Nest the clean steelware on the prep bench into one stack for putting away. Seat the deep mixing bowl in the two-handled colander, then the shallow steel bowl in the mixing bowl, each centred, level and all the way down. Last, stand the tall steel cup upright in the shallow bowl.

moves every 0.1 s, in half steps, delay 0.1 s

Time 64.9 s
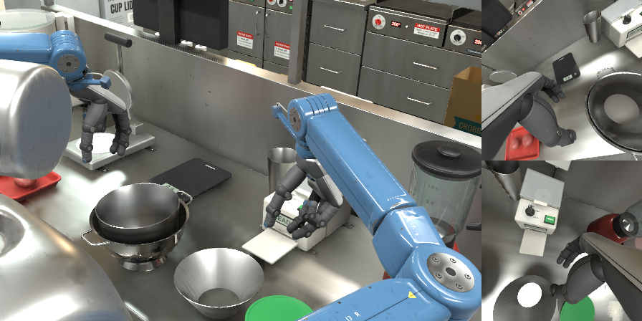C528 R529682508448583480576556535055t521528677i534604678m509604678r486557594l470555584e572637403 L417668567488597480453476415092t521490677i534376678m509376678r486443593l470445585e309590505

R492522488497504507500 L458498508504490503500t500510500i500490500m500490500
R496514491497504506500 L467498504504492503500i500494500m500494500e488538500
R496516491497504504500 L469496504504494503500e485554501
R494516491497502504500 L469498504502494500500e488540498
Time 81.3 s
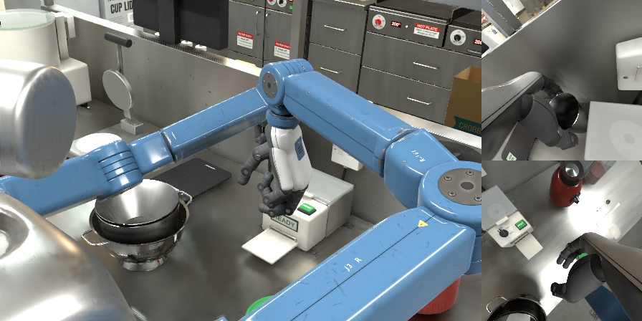C528 R514659509443577529569564466050t521531676i534602678m509602678r486557593l469555584e572600399 L537694604505600500492500400105t522496677i534368678m509370678r486443593l470445584e431656522

hold
Li500500499
hold
hold
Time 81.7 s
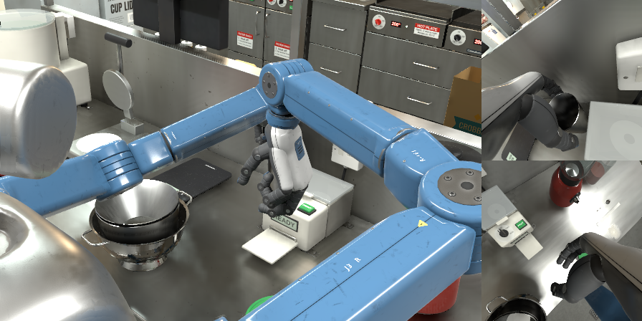C528 R514659509443577529569564466050t521531677i534602678m509602678r486557593l469555584e572600399 L537694604505600500492500400109t522499677i534369678m509369678r486443594l470445585e431656522

Lt500496500i500502500m500504500
Lt500493500i500506500m500507500
Lt500490500i500509500m500510500
Lt500489500i500510500m500510500
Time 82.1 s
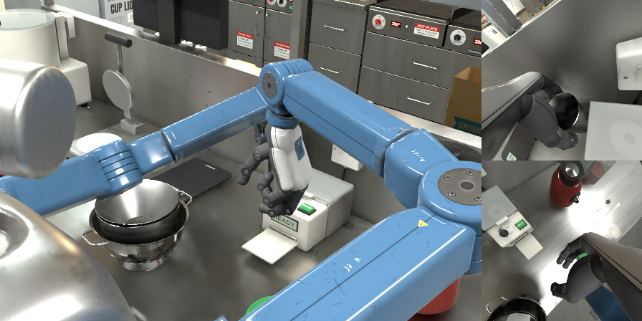C528 R514659509443577529569564466050t521531676i534602678m509602678r486557593l469555584e572600399 L537694604505600500492500400099t522494677i534373678m509374678r486443594l470445585e431656522

Lt500489500i500510500m500510500
Lt500502500i500506500m500505500
Lt500501500i500501500m501500500
Lt500485499i500506500m500505499r500500498l501500498
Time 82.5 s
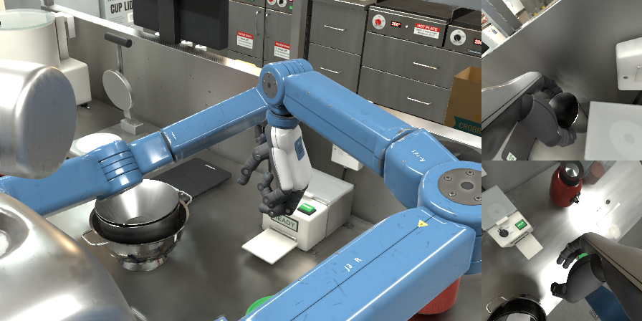C528 R514659509443577529569564466050t521531677i534602678m509602678r486557593l469555584e572600399 L537694604505600500492500400085t521489677i534382678m509384678r486443594l470445585e431656522

Lt502468497i499512500m499512498r500500496l501499496
Lt503460494i499518499m499518496r500500496
Lt503463494i498519498r500500496l501499496
Lt502463494i498521498m500519496r500500496l501499496
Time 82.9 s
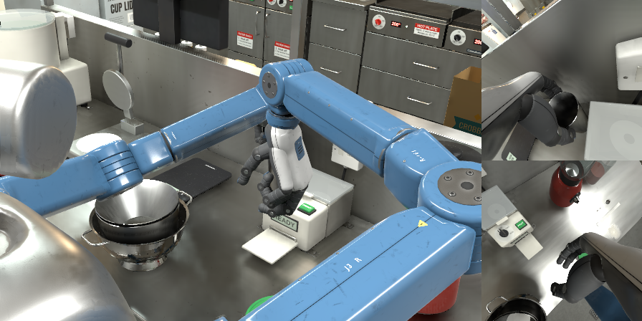C528 R514659509443577529569564466050t521531677i534602678m509602678r486557593l469555584e572600399 L537694604505600500492500400080t522484676i534381678m509384678r486443589l470444580e431656522

Lt502465495i498520498m500518496r500500496
Lt502467495i499518498r500499496l500499497
Lt502469496i499517499m500515497r500499496l500499497
L499484496t502471496i499515499m500514497r500499496l500499497
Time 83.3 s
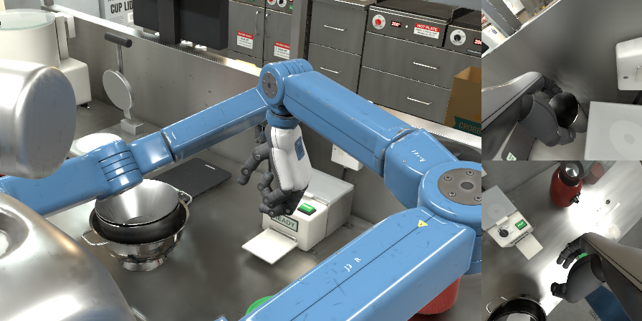C528 R514659509443577529569564466050t521531677i534602678m509602678r486557593l469555584e572600399 L537694604505600500492500400080t522485677i534382678m509385678r486442584l470442576e431656522

L497466495t501473497m500513498r499499496l500499497
L490446490500502500500r499499497
L477434479t501474497i499514499r499498498l500499498
L458430465500504500500
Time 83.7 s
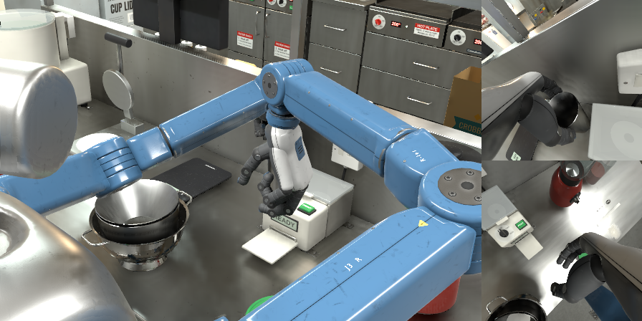C528 R514660509443577529569564466050t521531677i534602678m509602678r486557593l469555584e572600399 L536687603505600500491500400080t521485677i534382678m509384678r486441580l469441573e431654523

L438430453500506500500
L423434445498508502500i498514499r500498499
L419436442496508501500e433502522
L419436442496508501500
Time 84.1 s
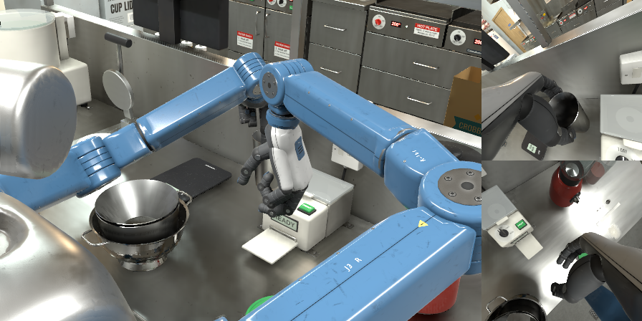C528 R513659509443577529569564466050t521531677i534602678m509602678r486557593l469555584e572600399 L523674594506600501487502401080t521485677i534382678m509384678r486439579l469440572e418657528

L421434442496508501500
L422436440495508503500
L422438440495508503500
L420440438495508503500
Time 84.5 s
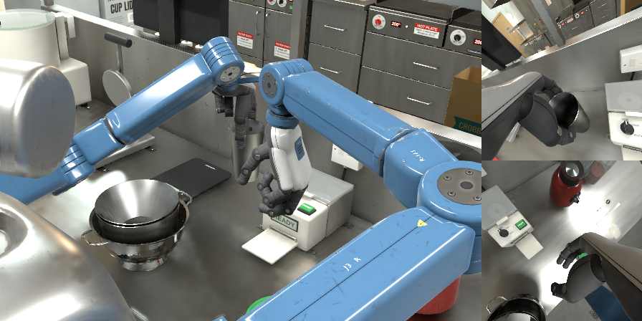C528 R514659509443577529569564466050t521531677i534602678m509602678r486557593l469555584e572600399 L505660582507600501482503402080t521485677i534382678m509384678r486439579l469440572e399658532

L416446437495508503500e441486511
L412452436495508503500e420464515
L410458436495508503500e397442517
L409466434495508503500e386430513
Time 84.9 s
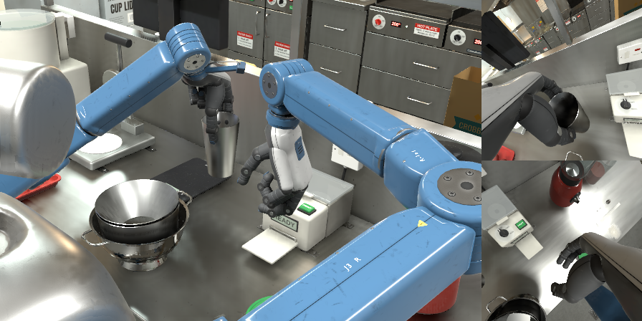C528 R514659509443577529568564466050t521531677i534602678m509602678r486557593l469555584e572600399 L490652571506600501478502403080t521485677i534382678m509384678r486439579l469440572e387655534

L407474431494508501500e375424505
L406482429494508501500e375428494
L405488431494506501500e383452486
L405494431496508501500e394478478
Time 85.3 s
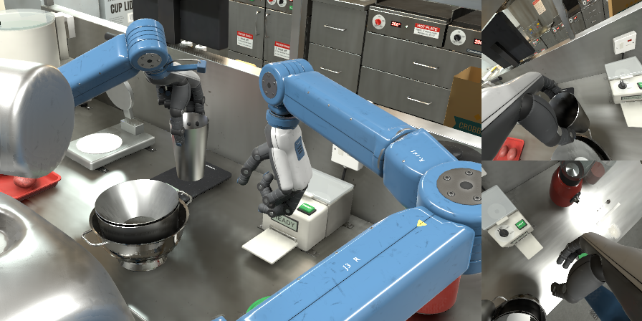C528 R513659509443577529569564466050t521531677i534602678m509602678r486557593l469555584e572600399 L471648558506600500473502404080t521485677i534382678m509384678r486439579l469440572e361641535

L405496431496508501500e404486471
L407496431496508501500
L411496434496506501500
L425498443496506501500
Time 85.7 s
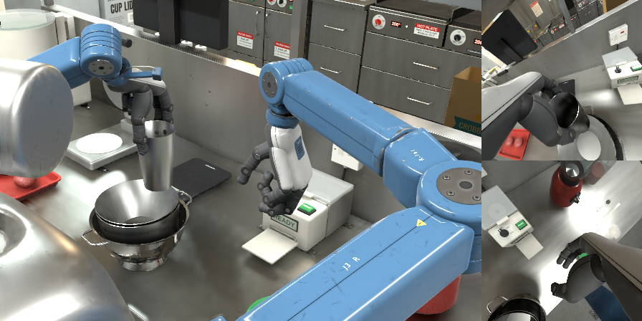C528 R513659509443577529569564466050t521531677i534602678m509602678r486557593l469555584e572600399 L452648545506600500468502405080t521485677i534382678m509384678r486439579l469440572e338636529

L445496457
L467496471495504503500
hold
hold
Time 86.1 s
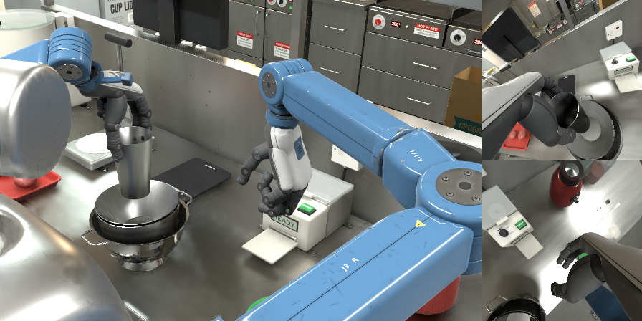C528 R513659509443577530569564466050t521531677i534602678m509602678r486557593l469555584e572600398 L441648538506600499465501406080t521485677i534382678m509384678r486439579l469440572e324633522

hold
hold
L499516494
L501538492
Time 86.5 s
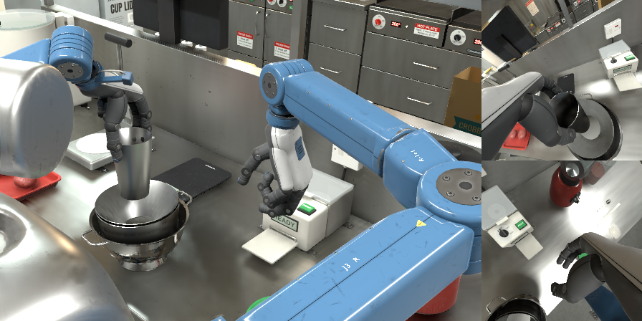C528 R514660509443577529569564466050t521531677i534602678m509602678r486557593l469555584e572600399 L442648538505600497465499406080t521485677i534382678m509384678r486439579l469440572e324633522

L504566491500498500500
L505576493500498498500
L503572494
L501554494
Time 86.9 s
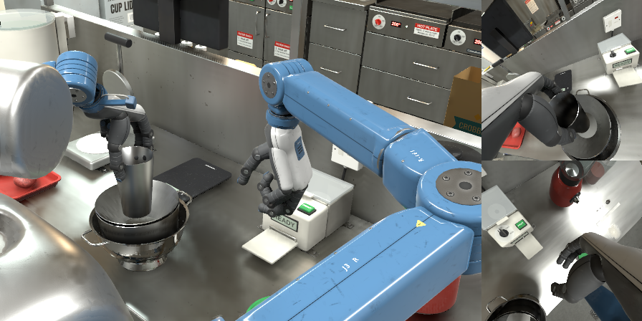C528 R514659509443577530569564466050t521531677i534602678m509602678r486557593l469555584e572600399 L442662537506600497466499406080t521485677i534382678m509384678r486439579l469440572e321635520

L499536496
L499524496
L499518496
L501516496
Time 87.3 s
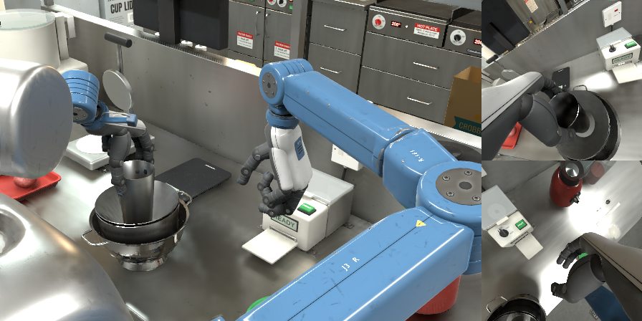C528 R514659509443577529569564466050t521531677i534602678m509602678r486557593l469555584e572600399 L442670537506600497466499406080t521485677i534382678m509384678r486439579l469440572e318636518

L500508498
hold
hold
hold
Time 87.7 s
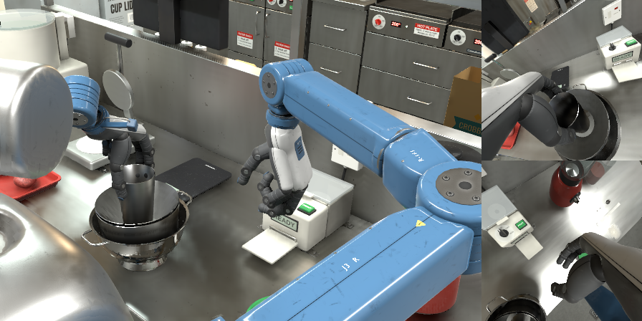C528 R514659509443577529569564466050t521531677i534602678m509602678r486557593l469555584e572600399 L442672537506600497466499406080t521485677i534382678m509384678r486439579l469440572e317636518

Lt501487499i499507500m500506499
Lt499500500i500501500m500501500
L501498496t500501500i500499500m500499500
hold
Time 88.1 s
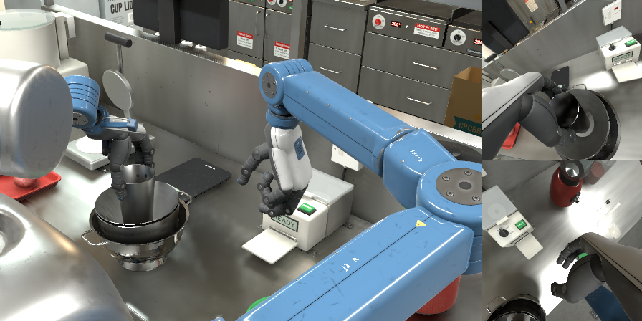C528 R514659509443577529569564466050t521531677i534602678m509602678r486557593l469555584e572600399 L442672537506600497466499406083t521487677i534381678m509384678r486439579l469440572e317636518

Lt500499500i500499500m500499500
Lt501500500i500499500m500499500
Lt500504500i500495500m500494500r500500501l500500501
Lt500508500i500492500m500490500r500501502l500501502
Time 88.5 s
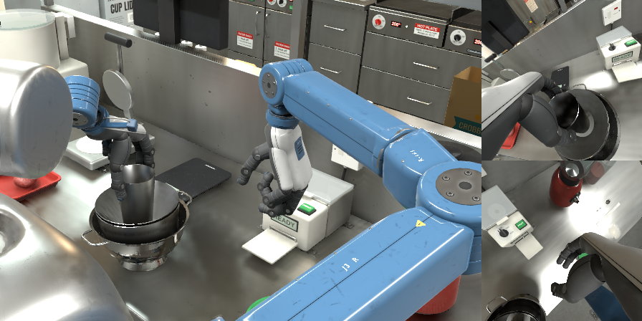C528 R514659509443577529569564466050t521531677i534602678m509602678r486557593l469555584e572600399 L442672537506600497466499406086t521488677i534379678m509382678r486439579l469440572e317636518

Lt500511500i500491500m500490500r500503509l501503507
Lt500506500i500495500r500502506l501502505
Lt500501500i500499500r500504506l501502507
Lr500503505l501501506
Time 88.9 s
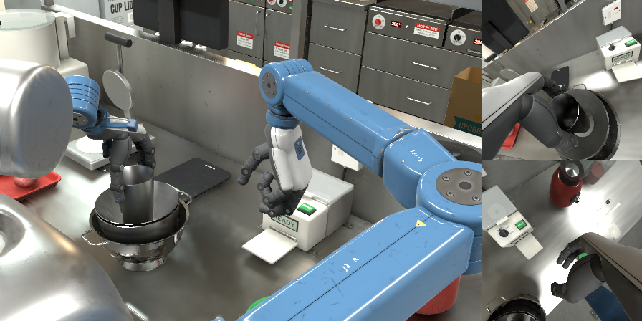C528 R514659509443577529569564466050t521531677i534602678m509602678r486557593l469555584e572600399 L442672537506600497466499406106t521498677i534370678m509371678r486442587l469443579e317636518

L499486496t500503500i500496500m500495500l501501505
L499470496t500505500i500495500m500494500r500500503
L498448500r500499502l500500501
L495434503
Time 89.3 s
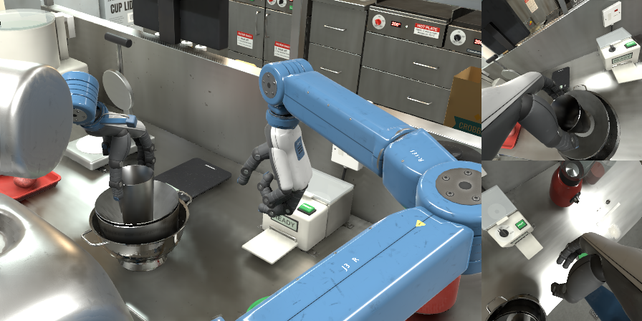C528 R513659509443577529569564466050t521531677i534602678m509602678r486557593l469555584e572600399 L442669537506600497466499406114t521501677i534366678m509366678r486444592l470444584e317636518

L487428514r500499502e509480506
L472434531e489474494
L456442551e473476483
L443452562e462478474
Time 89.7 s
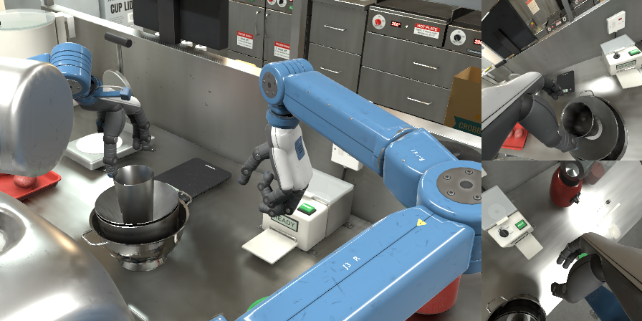C528 R514659509443577529569564466050t521531677i534602678m509602678r486557593l469555584e572600399 L438655542506600497466499406115t521502677i534366678m509365678r486443594l469444584e317632518

L440456570e459474470
L437460572
L440462568
L443466562
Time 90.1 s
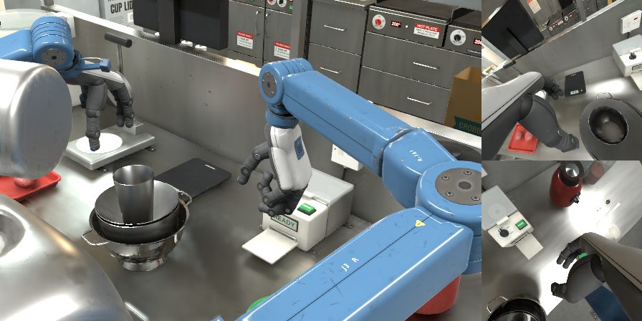C528 R513659509443577530569564466050t521531677i534602678m509602678r486557593l469555584e572600399 L426647557506600497466499406115t521502677i534366678m509365678r486443594l469444584e309627512

L453470552
L466476538
L480484521
hold
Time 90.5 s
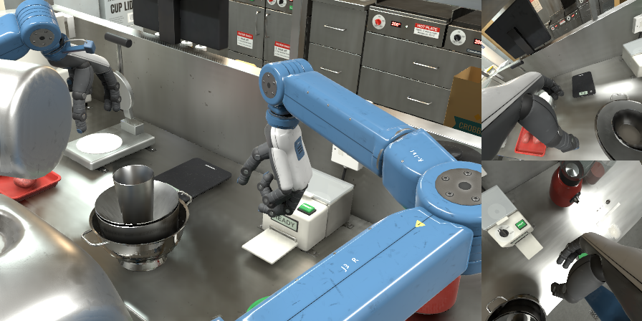C528 R513659509443577530569564466050t521531677i534602678m509602678r486557593l469555584e572600398 L418642567506600496466499406115t521502677i534366678m509365678r486443594l469444584e304624508

L498496498
hold
hold
hold
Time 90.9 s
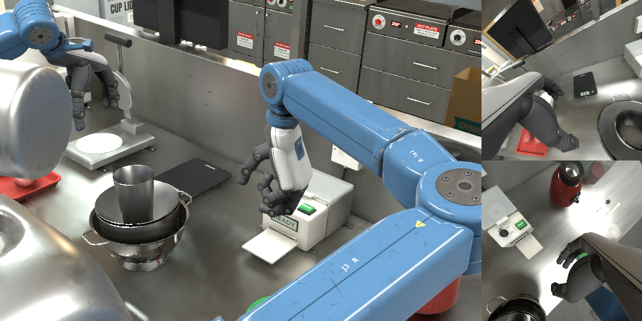C528 R514659509443577529569564466050t521531677i534602678m509602678r486557593l469555584e572600398 L417642568506600497466499406115t521502677i534366678m509365678r486443594l469444584e303624507

hold
L501498496
hold
hold
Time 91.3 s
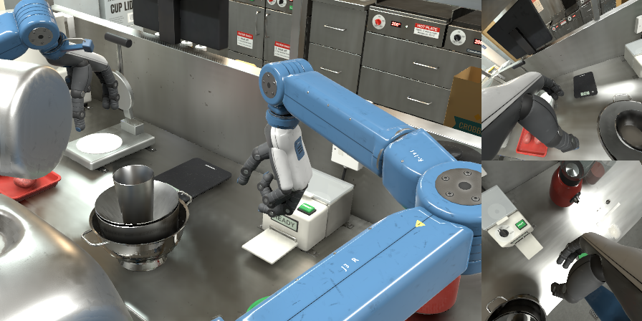C528 R513659509443577529569564466050t521531677i534602678m509602678r486557593l469555584e572600399 L417642568506600497466499406115t521502677i534366678m509365678r486443594l469444584e303624507

hold
hold
hold
L501496496
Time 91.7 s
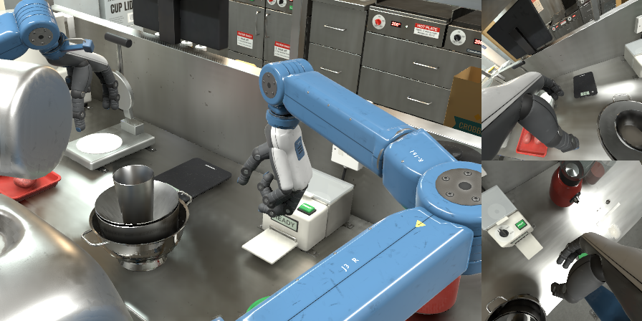C528 R514659509443577529569564466050t521531677i534602678m509602678r486557593l469555584e572600398 L417642568506600497466499406115t521502677i534366678m509365678r486443594l469444584e303624507

hold
hold
L501498496
hold
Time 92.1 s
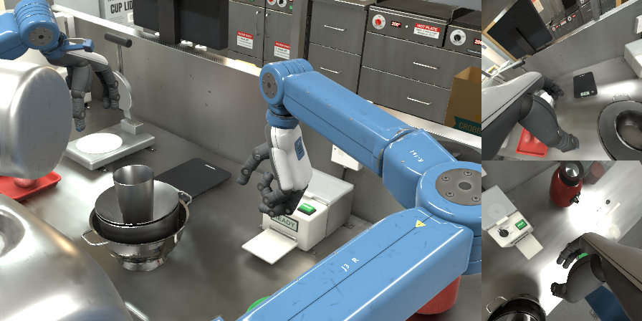C528 R514659509443577529569564466050t521531677i534602678m509602678r486557593l469555584e572600398 L417642568506600497466499406115t521502677i534366678m509365678r486443594l469444584e303624508

hold
hold
hold
hold
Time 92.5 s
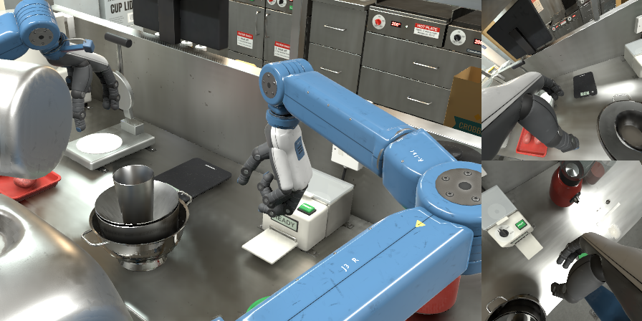C528 R514659509443577529569564466050t521531677i534602678m509602678r486557593l469555584e572600398 L417642568506600497466499406115t521502677i534366678m509365678r486443594l469444584e303624508

hold
hold
hold
hold
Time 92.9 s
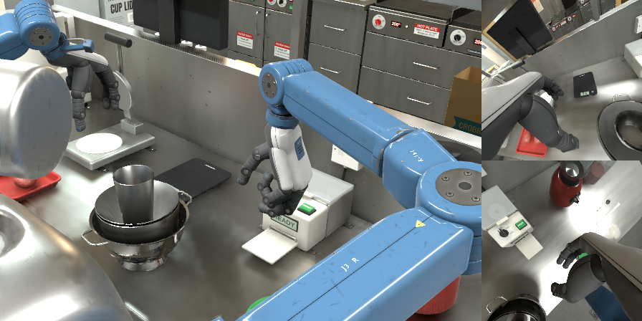C528 R514659509443577529569564466050t521531677i534602678m509602678r486557593l469555584e572600398 L417642568506600497466499406115t521502677i534366678m509365678r486443594l469444584e303624508

done
